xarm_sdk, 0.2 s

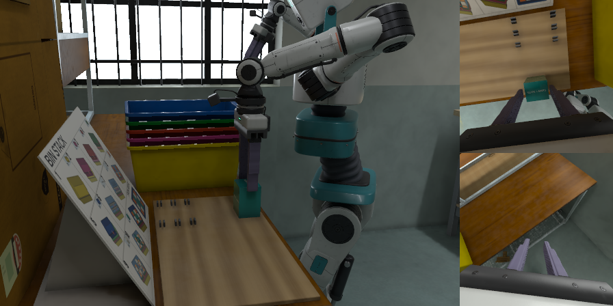R 425 -327 1209, 45 9 -89, -20 -96 -20, 38. L 168 511 993, 0 0 -100, 51 -86 0, 70. Base. Camera -95 1447 1330, 30 -91 -27, -95 -32 2
right.set_servo_cartesian([424.7, -327.4, 1208.6, -167.5, -24.1, -17.1])
right.set_gripper_position(251)
left.set_servo_cartesian([168.2, 510.7, 993.4, -179.9, -0.1, 30.7])
left.set_gripper_position(465)
base.move(0.0, 0.0, 0.0)

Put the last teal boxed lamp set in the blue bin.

right.set_servo_cartesian([424.9, -327.5, 1208.5, -167.5, -24.1, -17.1])
left.set_servo_cartesian([168.2, 510.8, 990.9, -179.9, -0.2, 30.6])
